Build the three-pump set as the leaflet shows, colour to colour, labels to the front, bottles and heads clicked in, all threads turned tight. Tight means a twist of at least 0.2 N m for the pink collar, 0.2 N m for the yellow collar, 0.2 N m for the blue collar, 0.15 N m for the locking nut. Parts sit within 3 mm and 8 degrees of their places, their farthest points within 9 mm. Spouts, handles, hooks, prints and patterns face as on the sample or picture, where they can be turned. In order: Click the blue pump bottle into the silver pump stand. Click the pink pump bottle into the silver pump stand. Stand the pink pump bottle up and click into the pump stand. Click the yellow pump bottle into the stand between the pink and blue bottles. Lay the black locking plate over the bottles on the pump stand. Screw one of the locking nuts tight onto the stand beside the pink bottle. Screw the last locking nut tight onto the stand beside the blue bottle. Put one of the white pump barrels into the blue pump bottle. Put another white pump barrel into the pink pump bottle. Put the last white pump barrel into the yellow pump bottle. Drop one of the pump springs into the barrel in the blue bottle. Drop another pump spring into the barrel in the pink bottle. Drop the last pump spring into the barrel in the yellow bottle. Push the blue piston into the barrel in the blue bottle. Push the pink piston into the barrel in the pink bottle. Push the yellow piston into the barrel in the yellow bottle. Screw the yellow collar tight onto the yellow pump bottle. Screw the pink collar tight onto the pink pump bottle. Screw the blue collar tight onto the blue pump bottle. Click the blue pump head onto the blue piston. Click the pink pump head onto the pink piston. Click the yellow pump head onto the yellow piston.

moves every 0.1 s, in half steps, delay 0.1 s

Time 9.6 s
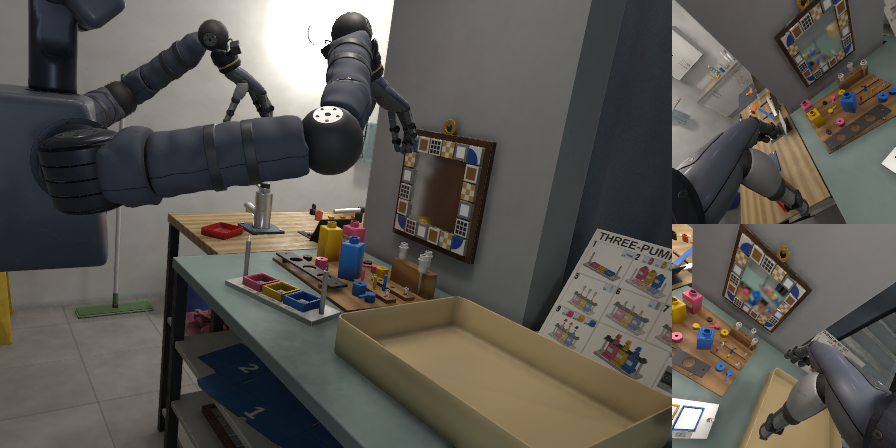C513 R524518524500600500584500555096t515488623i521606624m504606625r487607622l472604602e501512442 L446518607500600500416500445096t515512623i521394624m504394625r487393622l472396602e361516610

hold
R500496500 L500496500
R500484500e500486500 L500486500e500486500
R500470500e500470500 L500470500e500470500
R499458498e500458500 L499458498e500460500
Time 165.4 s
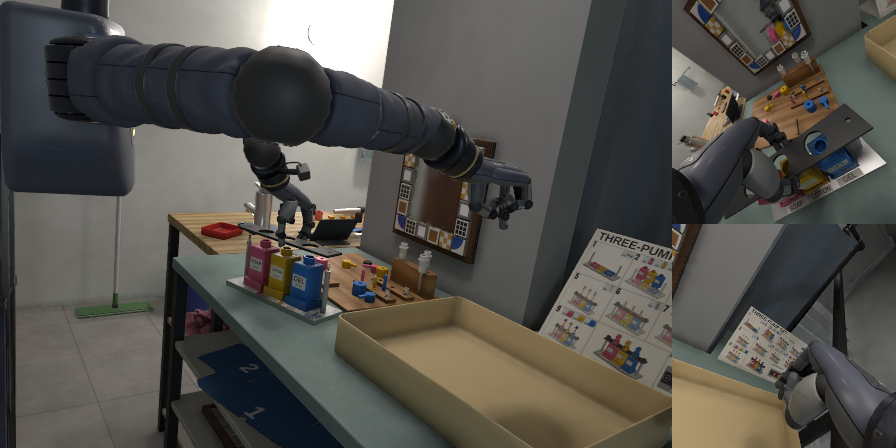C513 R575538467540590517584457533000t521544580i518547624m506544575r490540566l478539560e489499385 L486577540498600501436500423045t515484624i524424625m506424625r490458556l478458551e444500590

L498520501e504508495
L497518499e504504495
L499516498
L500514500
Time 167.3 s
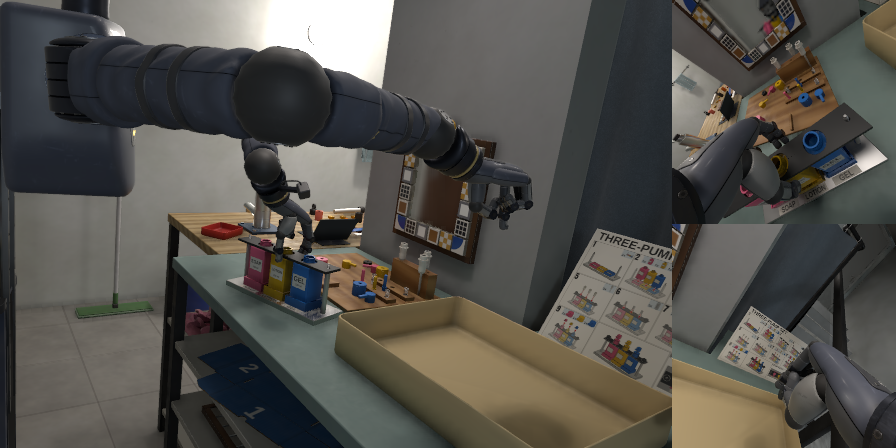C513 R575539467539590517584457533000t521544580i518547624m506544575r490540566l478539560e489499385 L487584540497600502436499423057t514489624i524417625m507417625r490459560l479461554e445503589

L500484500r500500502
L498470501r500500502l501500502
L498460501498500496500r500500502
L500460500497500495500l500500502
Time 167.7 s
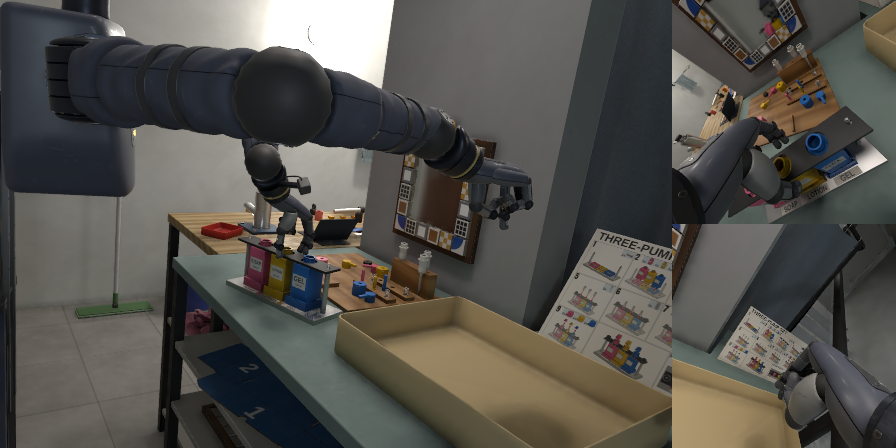C513 R575539467539590517584457533000t521544580i518547624m506544575r490540566l478539560e489499385 L487581540497600502436499423058t515490624i524417625m507417625r490460565l478461558e444502589

L498474501498500496500r500500501
Ll500500501
hold
hold
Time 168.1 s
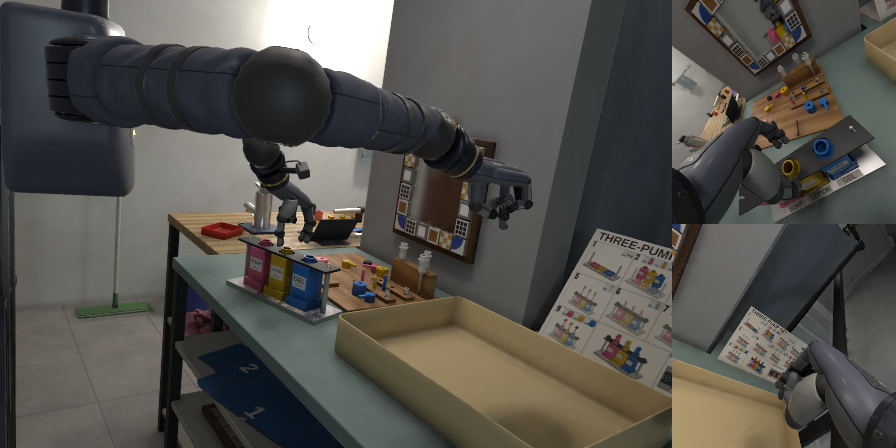C513 R575538467540590517584457533000t521544580i518547624m506544575r490540566l478539560e489499385 L487575541500600500436500423058t515490624i524417625m507417625r490460566l478461560e443499591

L502492508t500491500i500508500m500508500
L503486523t500496500i500501500m500501500e487484514
L505492552500496500500t500492500i500503500m500503500r500500498l500500499e471482531
L505504579500492500500t500496500i500505500m500505500r500501500l501500500
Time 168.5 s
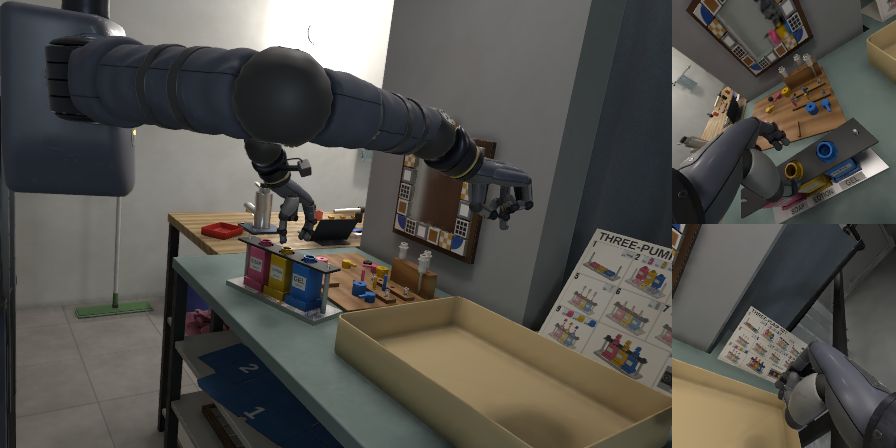C513 R575539467539590517584457533000t521544580i518547624m506544575r490540566l478539560e489499385 L487573543500600500436500423048t515485624i524421625m507421625r490460566l478461560e441497593

L508512597499490498500i500505500m500505500
L510516605499488498500t500497500i500505500m500505500r500500501
L509520608500486500500i500501500m500501500e449500540
L511520607500486500500t500493499i500504499m500504499r500499498l500500498
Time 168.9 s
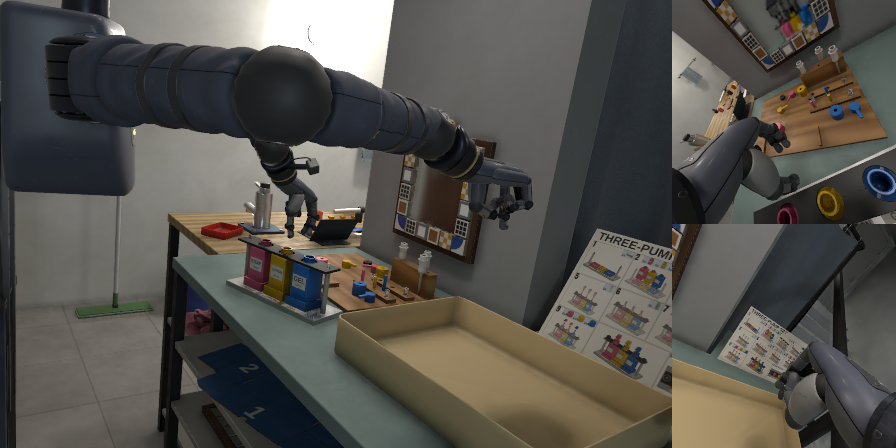C513 R575539467539590517584457533000t521544580i518547624m506544575r490540566l478539560e489499385 L489576562500600500442500419040t515481624i524426625m507425625r490460566l479461560e431498603

L510518605500486500500t500499500i500501500m500501500r499500500l499500500
L508520606500486500500t500496499i500504499m500504499r500500499l500500499
L511520607500486500500t500502500i500500501m500500501r500500501l500500501e465506520
L511522607500486500500e475504513
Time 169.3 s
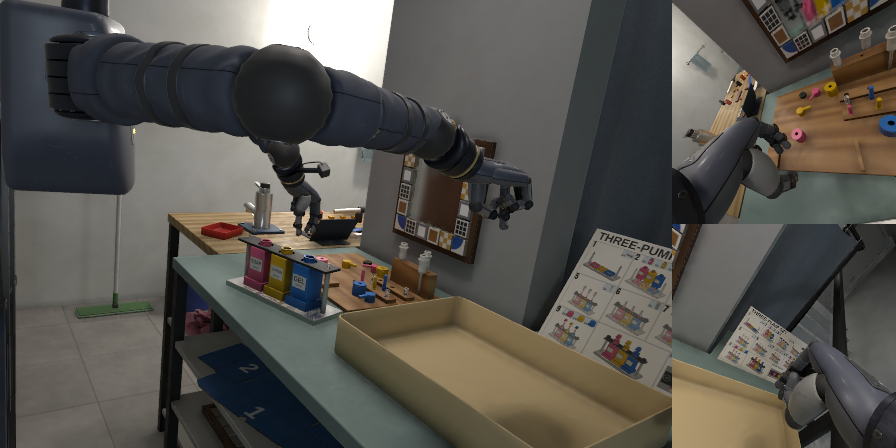C513 R575539467540590517584457533000t521544580i518547624m506544575r490540566l478539560e489499385 L491580586500600499451499413033t515476624i524429625m507428625r490460565l478461559e421499610

L509526604502486499500t500503501
L508534597502486499500
L508552575502488499500
L505568549500492500500
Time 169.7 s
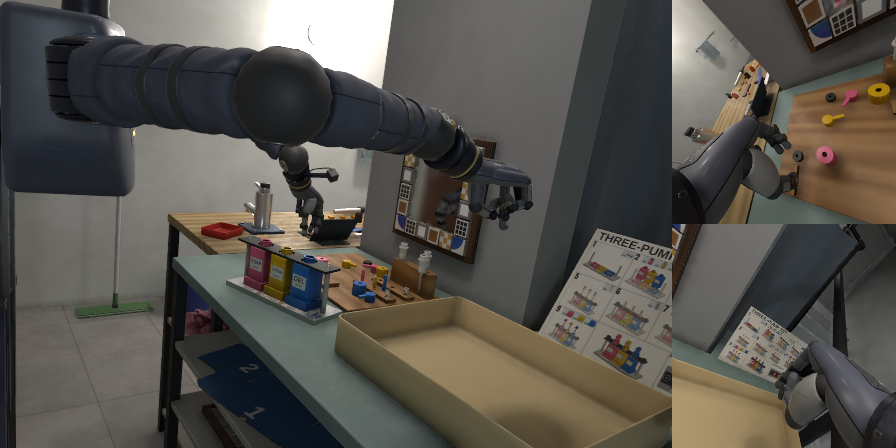C513 R575539467539590517584457533000t521544580i518547624m506544575r490540566l478539560e489499385 L493586608500600500460499408036t515479624i524428626m507428626r490460566l479461560e416502612

L502560521500496500500i500500499e513528491
L500542504e514516493
L499520498
L499506498
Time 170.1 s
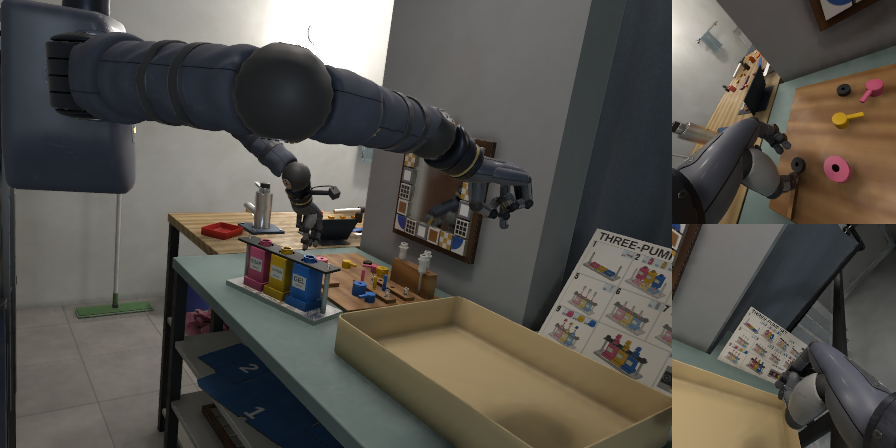C513 R575538467540590517584457533000t521544580i518547624m506544575r490540566l478539560e489499385 L494597615499600499464499407036t515479624i524428625m507428626r490460566l479461560e419507611

hold
hold
hold
hold
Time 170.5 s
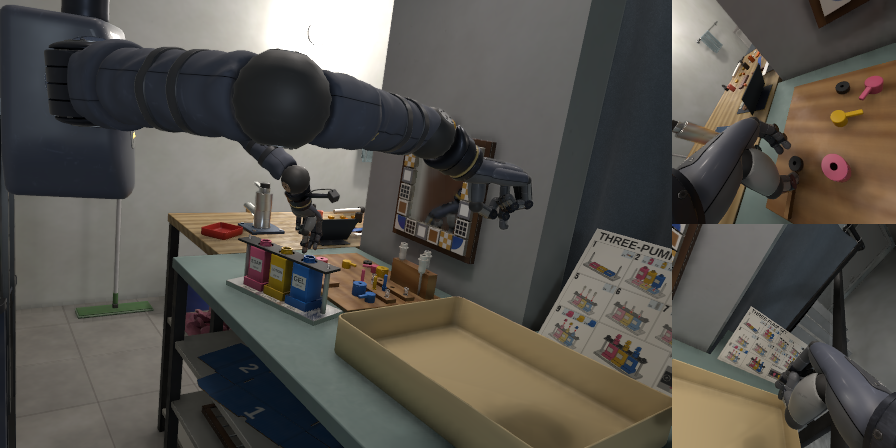C513 R575538467540590517584457533000t521544580i518547624m506544575r490540566l478539560e489500385 L494599615500600500464500407036t515479625i524428625m507428626r490460566l479461560e419508611

L502516499
L502532499
L500534500
L500526500
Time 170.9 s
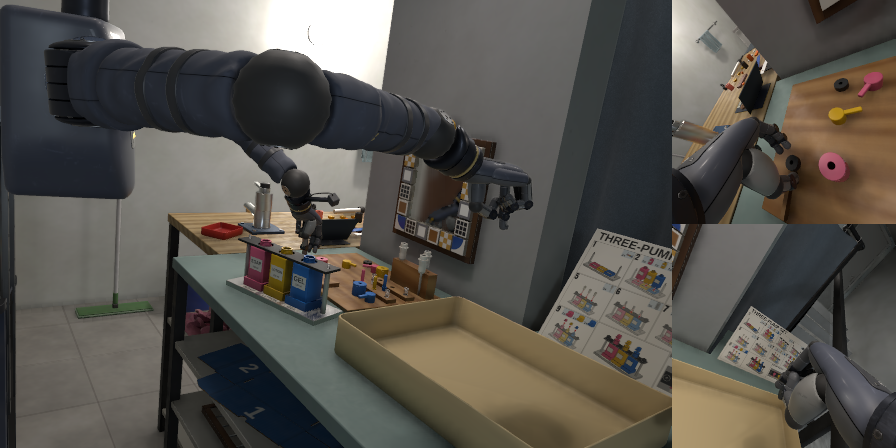C513 R575539467540590517584457533000t521544580i518547624m506544575r490540566l478539560e489500385 L494602615499600500464500407036t515479625i524428625m507428626r490460566l479461560e420510610

L499514498
hold
hold
Lt500491500i500507501m500506500
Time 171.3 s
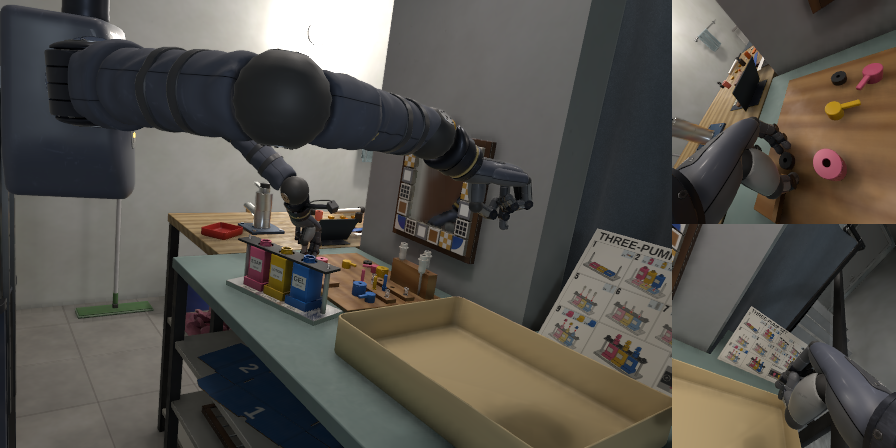C513 R575539467539590517584457533000t521544580i518547624m506544575r490540566l478539560e489500385 L494606615500600500464499407036t515479625i524428625m507428626r490460566l479461560e421512609

Lt500489500i500510501
Lt500495500i500505500m500506499
Lt500498499i500502499
Lt500496499i499504499m500503499r500500499
